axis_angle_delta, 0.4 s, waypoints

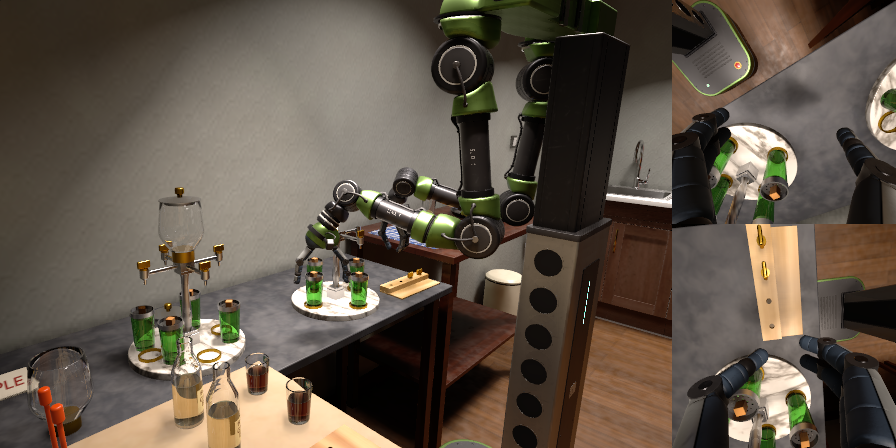R 437 -40 173, -9 -11 -99, -100 3 9, 34, tips 0 -26 145, 12 25 147, -12 25 146. L 379 360 174, 0 0 -100, 57 82 0, 118, tips 0 68 145, 12 -67 146, -12 -67 146. Base. Camera -464 1181 608, 68 -70 -23, -71 -70 2

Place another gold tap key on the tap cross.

right position: 1.1 -12.0 -9.9; rotation: -0.99 0.07 0.10 3.7; gripper: 3.4; thumb: 0.0 0.1 0.0; index: 0.0 0.0 0.0; middle: 0.0 -0.1 0.0
left thumb: 0.0 0.0 0.1; index: 0.0 0.0 0.0; middle: 0.0 0.0 0.0
base: 0.0 0.0 0.0
